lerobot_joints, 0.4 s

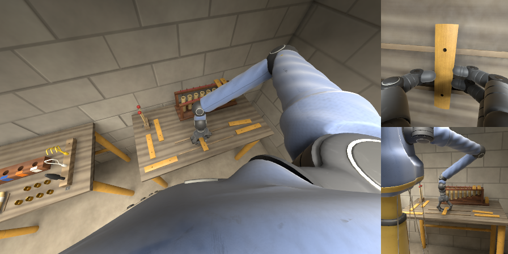R joints 77 37 -125 114 -60 -28 71, 521 -227 15, 1 -10 -99, -7 99 -10, 32, tips 0 -29 158, 15 25 159, -15 26 159. Torso joints 908. Base. Head -16 58. Camera 122 -25 929, 50 -14 -85, -28 -96 0
{"j1.pos": 77.3, "j2.pos": 36.9, "j3.pos": -125.0, "j4.pos": 114.0, "j5.pos": -59.7, "j6.pos": -28.3, "j7.pos": 70.9, "grip.pos": 21, "thumb_x.pos": 0.0, "thumb_y.pos": -29.4, "thumb_z.pos": 158.4, "index_x.pos": 15.2, "index_y.pos": 25.4, "index_z.pos": 159.2, "middle_x.pos": -15.2, "middle_y.pos": 25.5, "middle_z.pos": 159.3, "t1.pos": 908.2, "forward.pos": 0.0, "left.pos": 0.0, "turn_left.pos": 0.0, "pan.pos": -16.0, "tilt.pos": 58.3}

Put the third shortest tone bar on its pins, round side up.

{"j1.pos": 78.2, "j2.pos": 37.4, "j3.pos": -124.7, "j4.pos": 115.3, "j5.pos": -60.5, "j6.pos": -27.8, "j7.pos": 71.7, "grip.pos": 11, "thumb_x.pos": 0.0, "thumb_y.pos": -17.4, "thumb_z.pos": 153.8, "index_x.pos": 15.2, "index_y.pos": 16.7, "index_z.pos": 156.4, "middle_x.pos": -15.2, "middle_y.pos": 16.6, "middle_z.pos": 156.5, "t1.pos": 908.2, "forward.pos": 0.0, "left.pos": 0.0, "turn_left.pos": 0.0, "pan.pos": -16.0, "tilt.pos": 58.3}
